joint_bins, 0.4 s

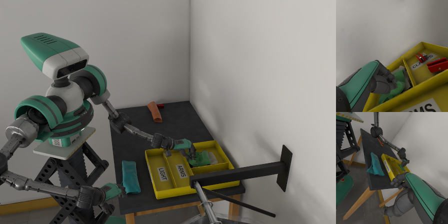R joints 52 85 -68 102 139 -60 -89, 381 -295 145, 3 26 -97, 14 96 26, 68, tips 15 5 125, 21 88 125, 4 89 126, -13 89 122, -27 89 109. L joints 24 12 -33 89 -36 -74 69, 590 190 73, 36 25 -90, -75 -49 -44, 0, tips 14 -38 126, 20 -51 126, 4 -50 126, -13 -47 122, -27 -49 109. Torso joints 346. Base. Camera 923 -1144 1069, -29 84 -47, 95 31 -3

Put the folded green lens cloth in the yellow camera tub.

128 128 128 128 128 128 128 182 128 128 128 128 128 128 128 128 128 128 128 128 128 128 128 123 129 125 132 122 128 132 0 128 128 128 128 128 128 128 128 128 128 128 128 128 128 128 128 128 128 128
